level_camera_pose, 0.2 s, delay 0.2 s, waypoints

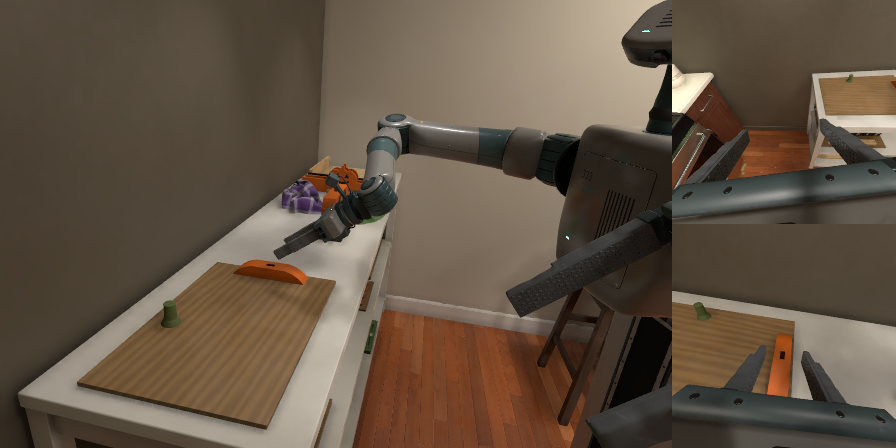R -97 403 926, -79 59 17, 21 -1 98, 65. L 168 173 244, -79 62 5, 6 -2 100, 128. Base. Camera 1356, 2 34 94, 100 -6 0
R476601481421559517521499598065 L542543311421562505506498600128 B500500500

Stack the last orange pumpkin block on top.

R473606481421559517520500598065 L542543311421562505506499600128 B499500500
